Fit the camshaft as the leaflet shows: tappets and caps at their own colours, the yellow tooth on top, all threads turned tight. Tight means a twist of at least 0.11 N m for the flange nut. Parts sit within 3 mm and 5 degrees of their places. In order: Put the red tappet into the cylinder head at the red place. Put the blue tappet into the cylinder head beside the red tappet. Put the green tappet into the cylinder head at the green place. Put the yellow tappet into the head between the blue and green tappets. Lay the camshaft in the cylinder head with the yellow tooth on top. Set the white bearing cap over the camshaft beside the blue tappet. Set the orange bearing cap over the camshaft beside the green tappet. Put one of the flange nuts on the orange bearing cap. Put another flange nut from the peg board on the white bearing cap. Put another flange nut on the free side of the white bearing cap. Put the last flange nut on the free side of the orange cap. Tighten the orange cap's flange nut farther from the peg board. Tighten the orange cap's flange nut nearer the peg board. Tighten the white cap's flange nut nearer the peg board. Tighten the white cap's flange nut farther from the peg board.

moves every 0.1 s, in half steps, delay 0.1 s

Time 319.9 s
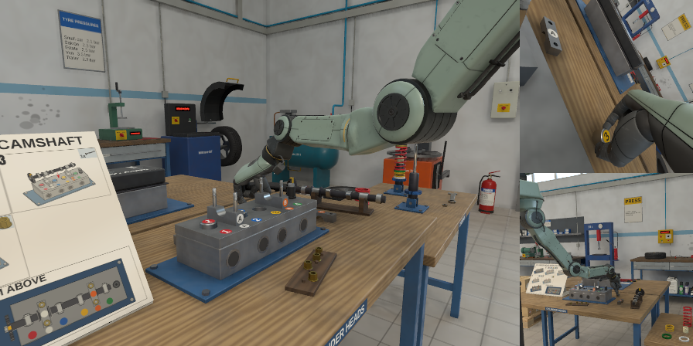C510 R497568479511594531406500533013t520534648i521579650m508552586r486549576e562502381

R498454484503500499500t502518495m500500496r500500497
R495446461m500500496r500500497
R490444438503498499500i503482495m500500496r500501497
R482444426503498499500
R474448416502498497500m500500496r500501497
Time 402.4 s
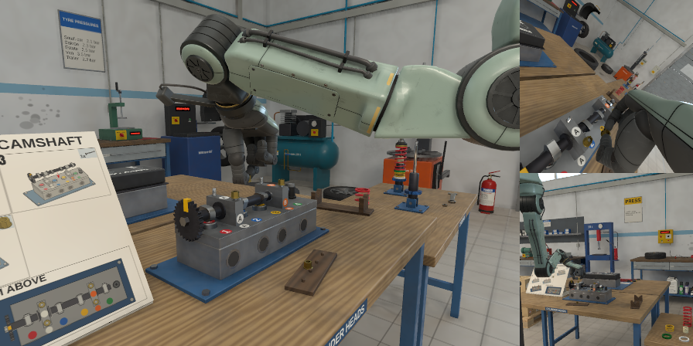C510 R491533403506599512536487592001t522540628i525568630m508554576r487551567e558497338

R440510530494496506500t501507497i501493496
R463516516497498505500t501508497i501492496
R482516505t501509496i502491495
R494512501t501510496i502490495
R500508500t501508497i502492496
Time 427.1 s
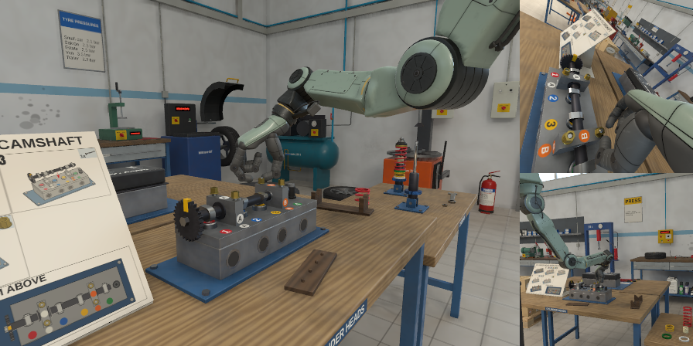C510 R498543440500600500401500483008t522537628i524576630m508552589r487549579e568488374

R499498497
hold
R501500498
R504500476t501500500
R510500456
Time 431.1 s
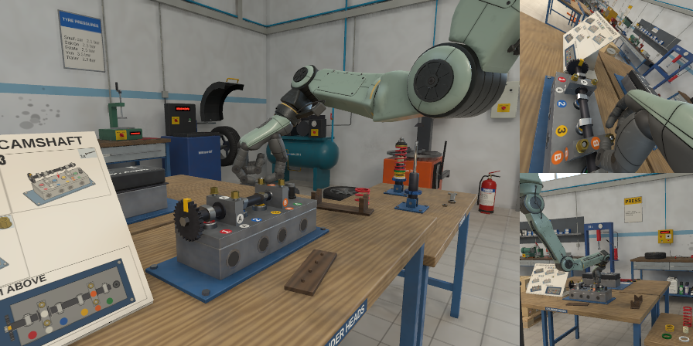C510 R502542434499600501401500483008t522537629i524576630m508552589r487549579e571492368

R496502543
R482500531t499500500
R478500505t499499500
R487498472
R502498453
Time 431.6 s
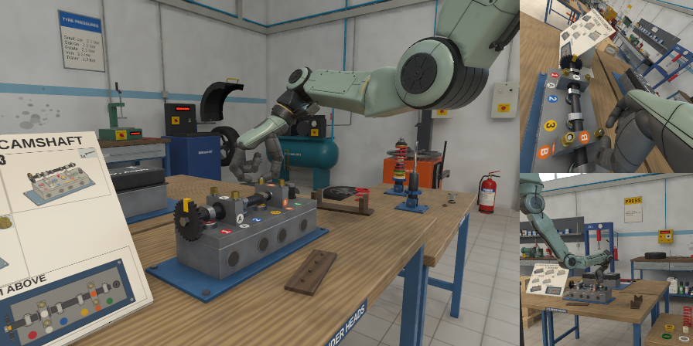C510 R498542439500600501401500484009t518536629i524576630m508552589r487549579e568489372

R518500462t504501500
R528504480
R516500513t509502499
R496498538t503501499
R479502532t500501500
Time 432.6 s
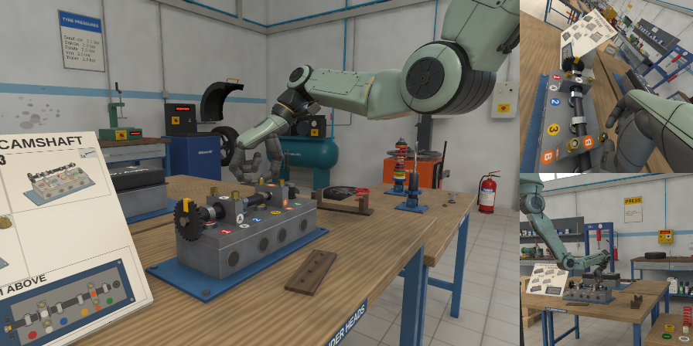C510 R500543436500600500401500483009t517535629i524576630m508552589r487549579e570491370

R515500514t508502499
R497500541t502501499
R481502533
R477502506t499500500
R487498472
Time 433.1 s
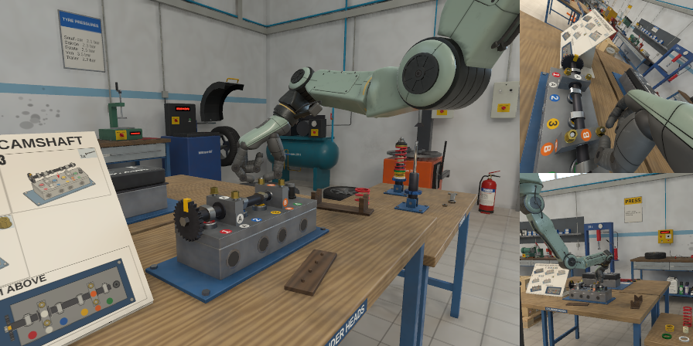C510 R499543440500600500401500483008t523537628i524576630m508552589r487549579e568488374

R503496452
R515498462
R522502481t509502499
R512500500t509503499
R501500513t503501499
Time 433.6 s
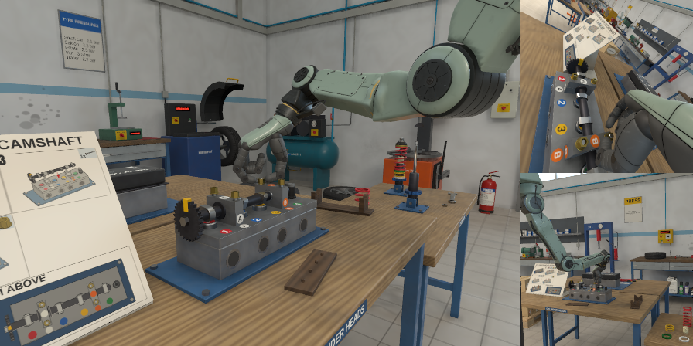C510 R501542435499600500401499483008t523537629i524576630m508552589r487549579e571491370

R498502513t500499500
Rt498499500
hold
hold
hold
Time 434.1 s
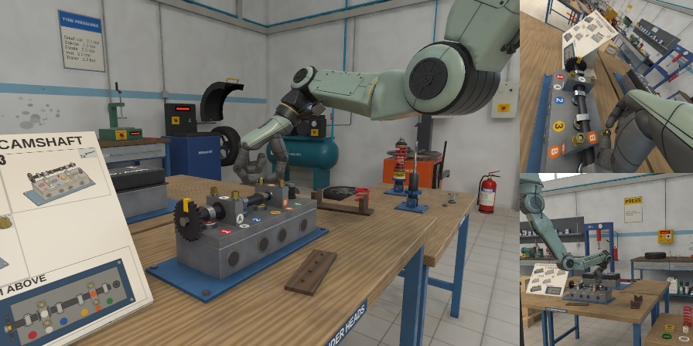C510 R501543437500600500401500483008t522537628i524576630m508552589r487549579e570491371

hold
R499500502t500503500i500497500
R499500502500502500500t500505500i500495500
R500498500500504500500t500504500
R501498498500504500500t500498500i501495500
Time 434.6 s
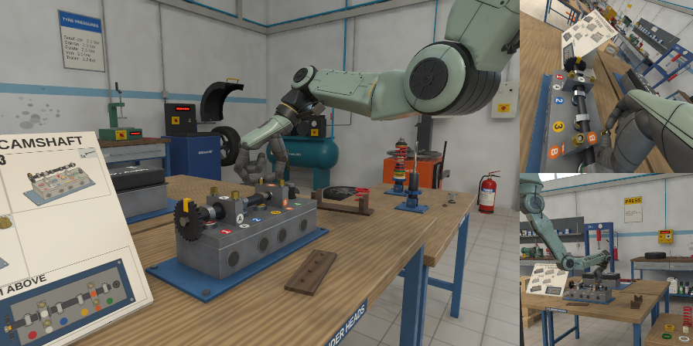C510 R501542437500600500401500485003t522540629i524572631m508552589r487549579e570491370

R500500500500506500500t500497500i501495500
R499500502500508500500t500499500i500499500
R500500500500514500500t501507497i501494496m500500499r500500499
R501500498500522500500t502516493i503487492m500500496r500500496
R503500499500542500500t502517492i503485491
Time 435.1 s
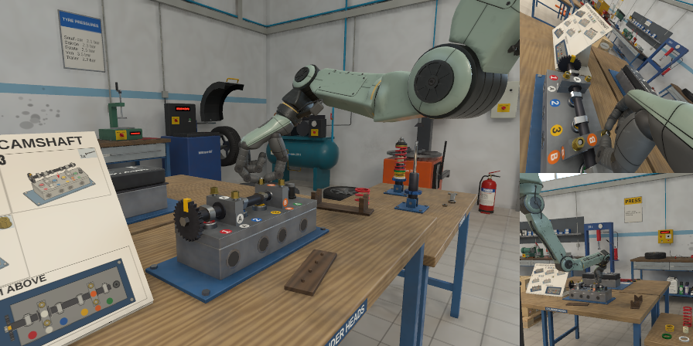C510 R501542437500600500400500497001t522540628i526569630m508552588r487549578e572493367

R501500498500562500500t502517491i502483489m500500496r500500496
R502500497500570500500t503519490i501481488m500500496r500500497
R501500498500568500500t505520489i502481487m500500496r500500497
R500500500500566500500m500500496r500501497
R502500501500564500500m500500496r500501497
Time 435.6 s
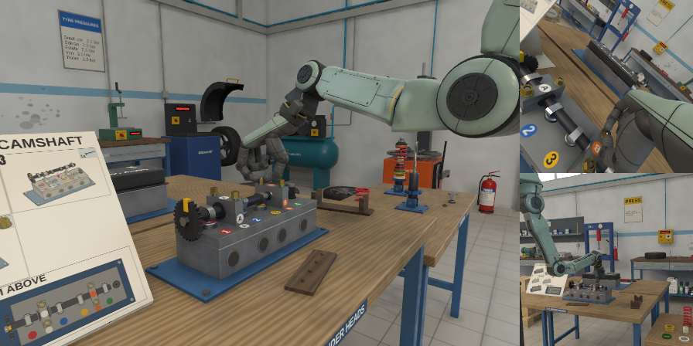C510 R502542437500600500417500555000t519541628i525568630m508552581r487549572e576499353

R501502498500562500500m500500496r500501497
R502502497503562499500
R502502497501560498500m500501498r500501498
R499502497500554500500
R499500497500532500500
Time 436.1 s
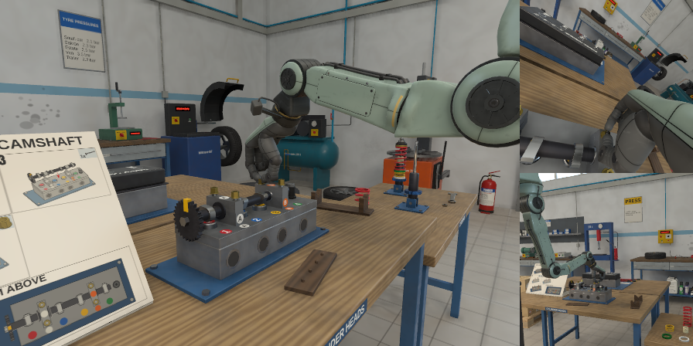C510 R502542437499600500459500591000t519541628i524568630m508553576r487551568e574500347

Ri504481488m500501499r500501499
hold
hold
R499502497498526499500
R499502497498554499500
R499502497501556498500
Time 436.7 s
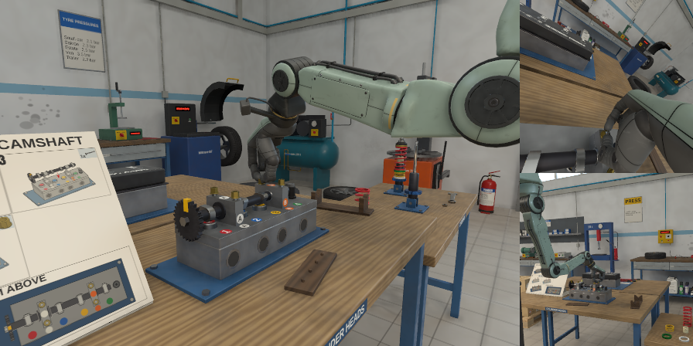C510 R502542437499600500476500597000t520542628i525568630m508554576r487552568e572499348

R499502497501532498500
Rt508520489
hold
hold
R499502497498532499500
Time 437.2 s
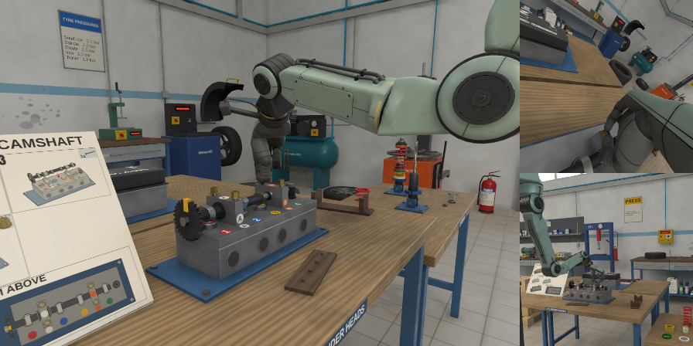C510 R502542437500600501496499600000t519542628i525568630m508554576r487552568e570499348

R499502497498562499500
R498504496500572500500
R499504497500576500500
R499502497498554499500
R502504497
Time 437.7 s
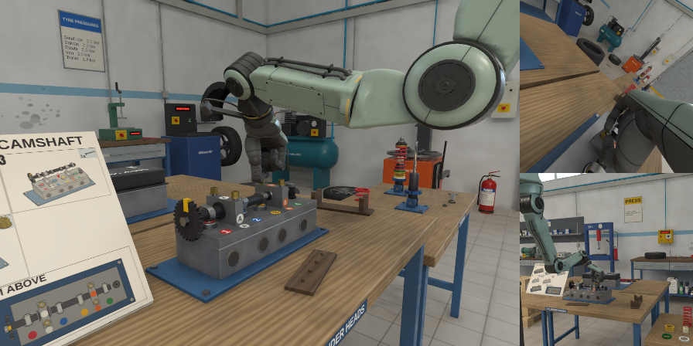C510 R502542437499600501549499587001t518541628i525569631m508554576r487552568e557493354

hold
hold
R503504495498536499500t509520488i503481486
R503504495498568499500
R503504495498554499500
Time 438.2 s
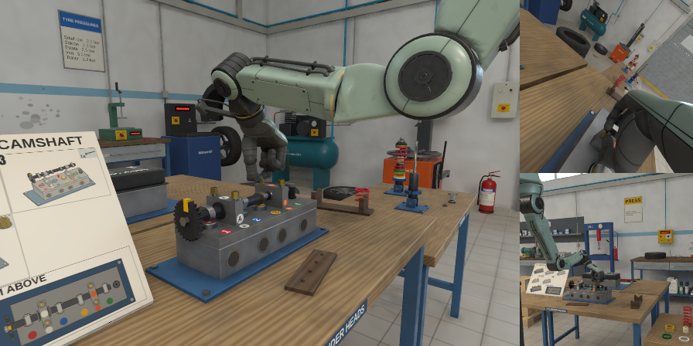C510 R502542437500600501567500575001t521541628i526569631m508554576r487552568e550488359

R504502493498522499500t505519490
Rt499514494i503483491
hold
Rt499514493
Rt499510494i503488492m500500502r500499502
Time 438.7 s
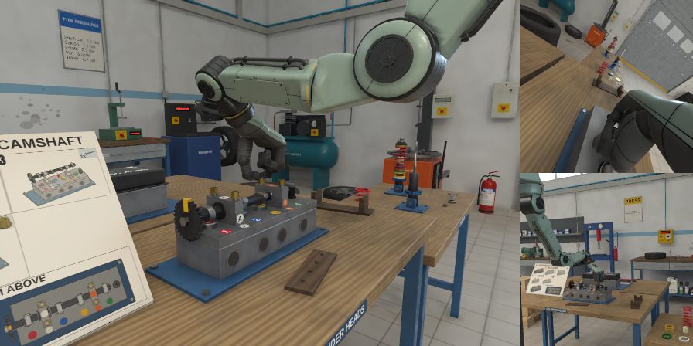C510 R501542438500600500578500562000t526550625i525563629m508554575r487552568e548486362

R509504487500496500500t497499499i500500498m500501505r500498506
R509504487500494500500t496489503i498510501m500496509r500497511
R509502487498492499500t496487504i498513502m500498510
R508504488498486499500t495486505i498512503r500499506
R505502496500478500500m500502504r500500502
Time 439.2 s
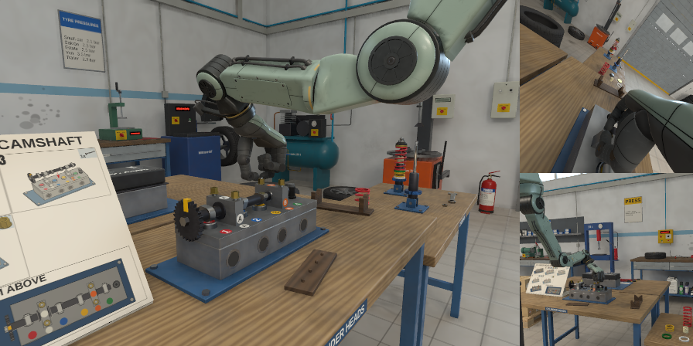C510 R502542436500600499575500566005t523539628i524574630m508552586r487548578e550488359

R501500503502456501500t500499500i500501500m500500503
R501502503502432501500i500498500m500500502
R502500501502422501500t501502499
R502498501502422501500
R500498500502426501500
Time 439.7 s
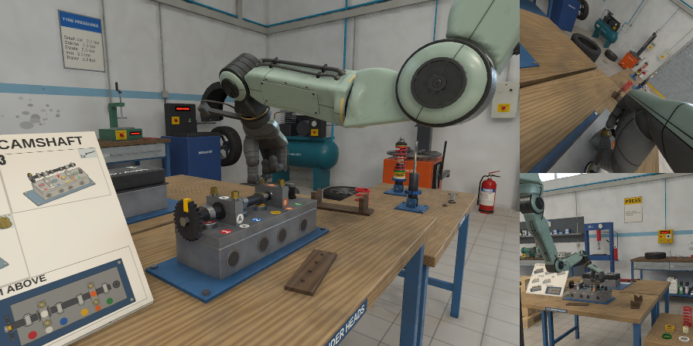C510 R502543436500600500529500596009t522536629i523576631m508552589r487548580e564497351

R499500502500430500500
R499500504500434500500
R501500503502436501500
R500500500501438503500
R500500500501438503500
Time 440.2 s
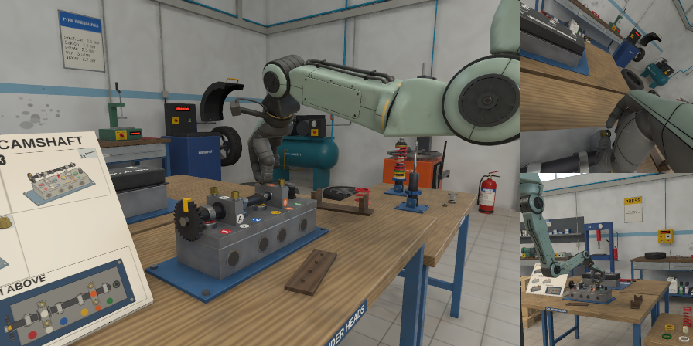C510 R502543437501600500466500594008t522537629i523576631m508552590r487548580e574500347

R499498502499440502500
R498500503499442502500
R499502502500440500500
R502502501500438500500
R503500502499440502500t498498501
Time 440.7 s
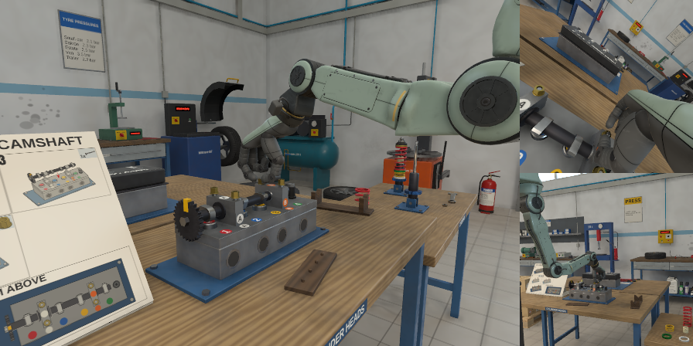C510 R501542437501600501420500560006t524539628i523576631m508552590r487548580e576499353

R503500502499462502500t497498501
R502500501499486502500t499499500
R498500499
hold
hold
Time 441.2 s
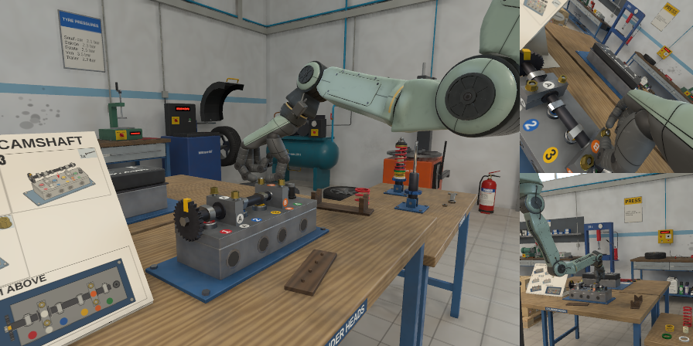C510 R502542437500600501408500539008t522537629i523576631m508552590r487548580e575498356

hold
R502500501500502500500t501503500i501496500
Rt501505500i501495500
R500500500500504500500i500494500
R500500500500506500500t500502500i500494500
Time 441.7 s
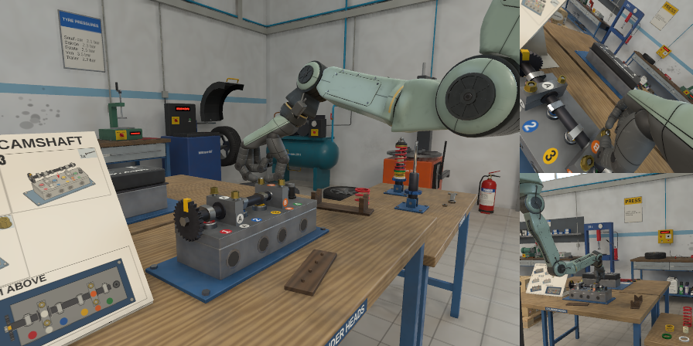C510 R502542437500600500409500541003t523540629i524572631m508552590r487548580e575498356

R500500500500506500500t500497500i501494500
R500500500500506500500t500502498i501496497
R500502500500512500500t501512494i502489493m500500497r500501497
R501502498500522500500t503520490i504482488m500499496r500500496
R502500497500538500500t503521489i504481487m500500496
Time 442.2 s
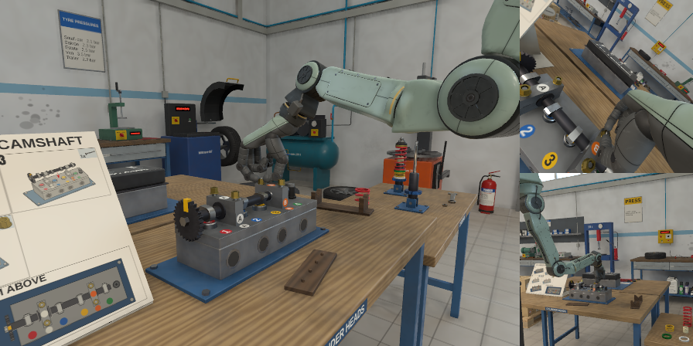C510 R501543437500600500413500549000t522541628i525568630m508552588r487549578e576499354

R504500498500554500500t504522488i505479486m500500496r500500497
R503500499500560500500i505478486m500500496r500500497
R501500498500562500500m500500496r500500497
R501502498498562499500m500500496r500501497
R501502498498562499500m500500496r500501497
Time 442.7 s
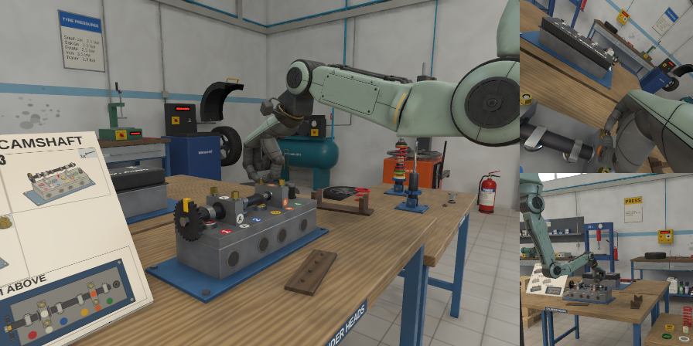C510 R502542437499600500448500586000t518541628i524568631m508552581r487549573e575500348

R501502498501562498500
R499502497501564498500m500501497r500501497
R498500496501552498500
R495500497501526498500
Rt509522487m500501499r500501499
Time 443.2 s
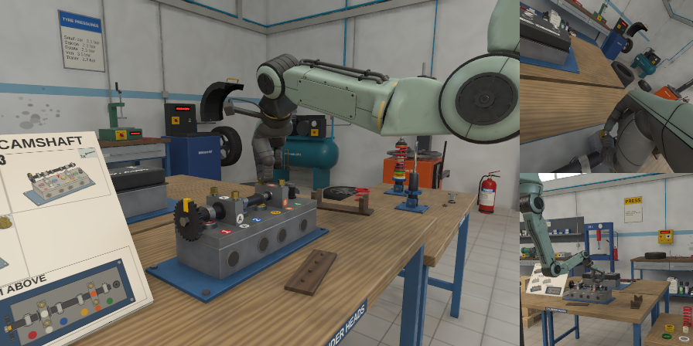C510 R503542437500600501498499600000t517541628i525567631m508553576r487550569e570499348

hold
hold
Rt506513494i503488493
Rt500501500i500499500
Rt499499500i499500500
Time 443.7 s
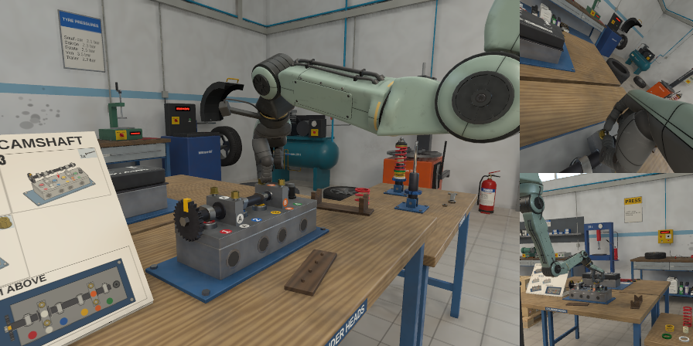C510 R503542437500600501499499600000t518542628i527567631m508554576r487551568e569499348

Ri498501500
Rt501498500
R498502499i500501499
Rt501495500i500504499
Rt503494500i499508499m500499506r500498505
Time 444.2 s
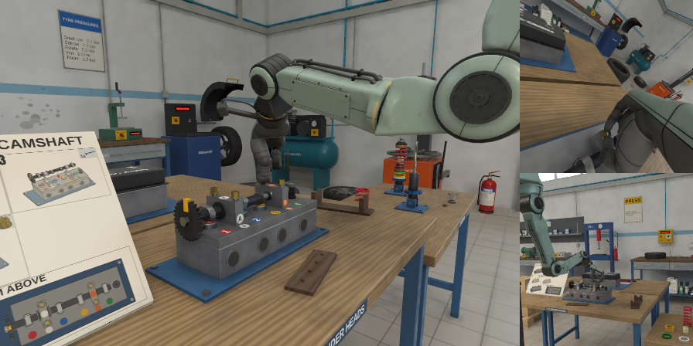C510 R502542437500600501499499600005t517538628i524570631m508554576r487551568e569499348

Rt504497500m500498509r500497508
Rt503500501i499503500m500498509r500497508
Rt502502500m500500507r500499506
Rt501502500i500499500m500501505r500500504
R500496500500492500500
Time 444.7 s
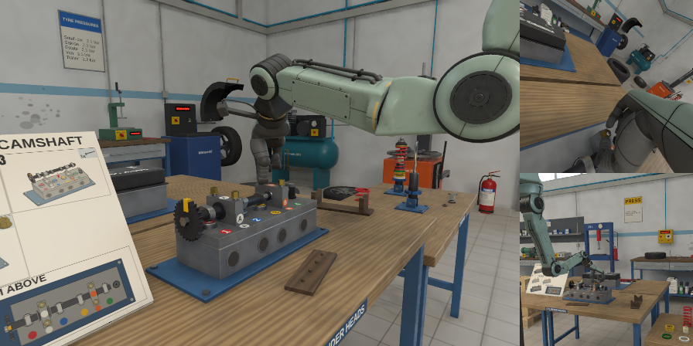C510 R502543437500600501499499600009t522536628i523576631m508552588r487548578e569499348

R500488500500478500500
R502478501500468500500
R502470501500464500500
R507472497500464500500
R518482488500464500500
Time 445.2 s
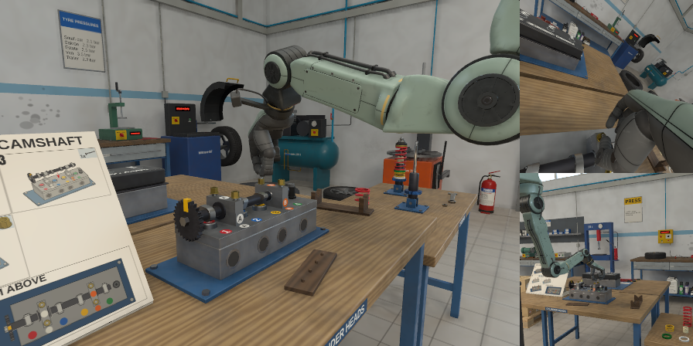C510 R503537437500600501471499596008t522537628i523576631m508553589r487548579e573500347

R530492477497464501500
R537498469497466501500
R540500469500466500500
R535500473500464500500
R525500480500458500500
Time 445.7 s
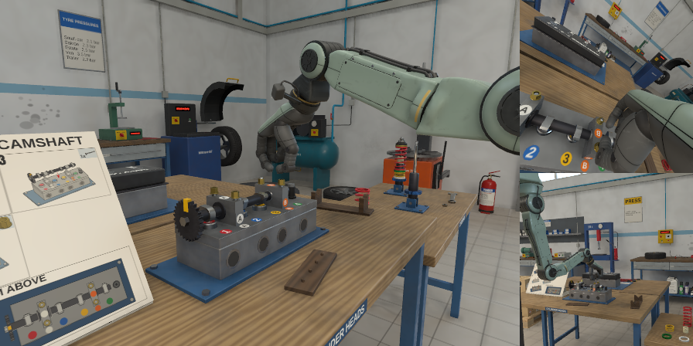C510 R512535429500600501440500580008t522537628i523576631m508553589r487548579e582502341

R510502492500448500500
R500502500498440499500
R498500503498438499500
R498500503498438499500
R497500501498436499500
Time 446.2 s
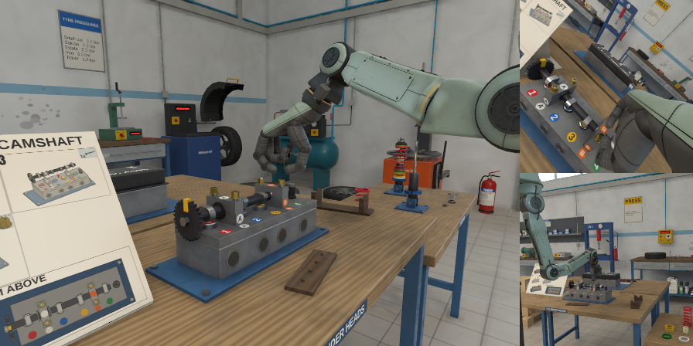C510 R513536428500600501407500536008t522537628i523576631m508553589r487548579e582501348

R498502499500442500500
R500508500499454502500
R499516502497462501500
R499520502498464499500
R500520500500464500500
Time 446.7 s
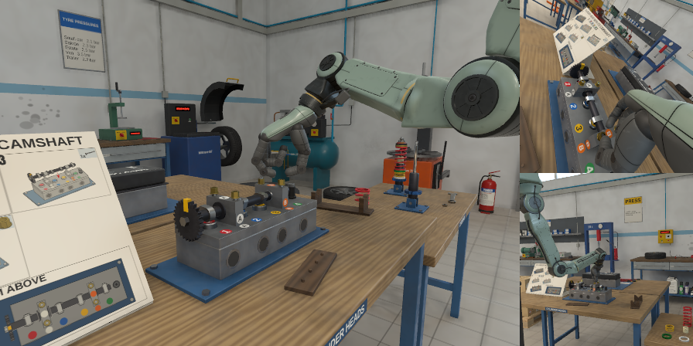C510 R512539428500600500400500491008t522537628i523576631m508553589r487548579e578497359

R498518499500464500500
R500514500500472500500
R500506500500486500500
hold
hold
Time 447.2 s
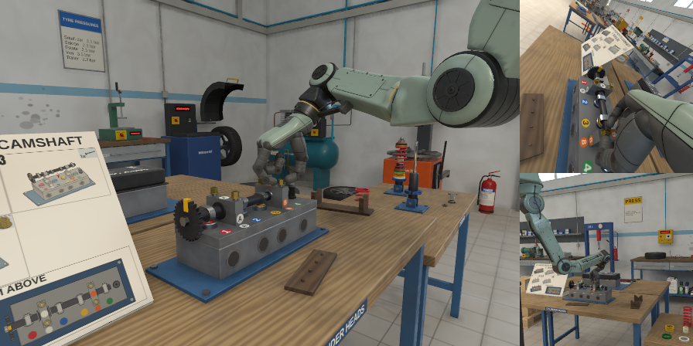C510 R512542428499600500404499471008t522537628i523576631m508553589r487548579e576495364

hold
R503500488
R507500478
R515500488
R519500503
